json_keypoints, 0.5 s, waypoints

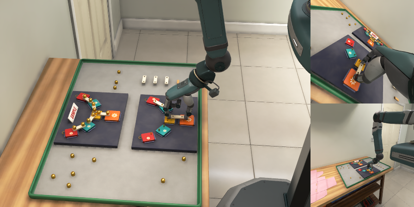R 458 68 43, 0 9 -100, 100 1 0, 24, tips 16 19 124, 15 72 125, 6 44 66. Base. Camera 429 1045 945, 8 -75 -66, -100 -10 -1
{"arm": {"points": [457.9, 57.9, 162.8, 436.3, 68.1, 43.2, 479.9, 68.4, 43.3], "thumb": [15.6, 19.1, 124.1], "index": [15.5, 72.0, 125.3], "middle": [6.5, 43.5, 66.1]}, "base": [0.0, 0.0, 0.000]}

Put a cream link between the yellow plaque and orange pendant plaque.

{"arm": {"points": [457.9, 57.9, 163.8, 433.8, 68.0, 44.2, 482.0, 68.4, 44.2], "thumb": [15.4, 16.3, 124.3], "index": [15.4, 75.0, 125.5], "middle": [6.5, 43.5, 66.8]}, "base": [-0.1, 0.0, 0.000]}
